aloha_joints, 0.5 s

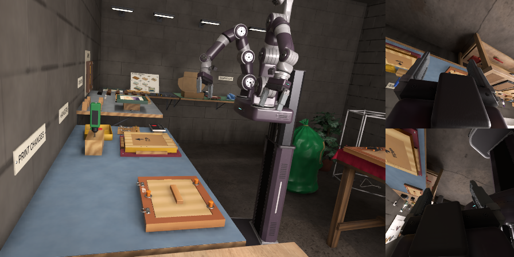R joints -10 11 2 128 42 43 25, 350 -36 1153, -1 46 -89, -74 -60 -30, 94. L joints 91 -9 6 139 23 40 99, 113 426 1169, 25 10 -96, -44 90 -2, 94. Torso joints 816. Base. Camera 572 1607 1310, -10 -97 -22, -99 8 10
[1.583, -0.156, 0.103, 2.431, 0.397, 0.699, 1.724, 1.00, -0.167, 0.200, 0.031, 2.238, 0.741, 0.748, 0.431, 1.00, 0.816, 0.000, 0.000, 0.000]

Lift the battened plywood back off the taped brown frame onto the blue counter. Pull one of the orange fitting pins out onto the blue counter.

[1.581, -0.152, 0.103, 2.428, 0.397, 0.699, 1.727, 1.00, -0.171, 0.202, 0.030, 2.235, 0.738, 0.748, 0.437, 1.00, 0.816, 0.007, 0.025, 0.006]
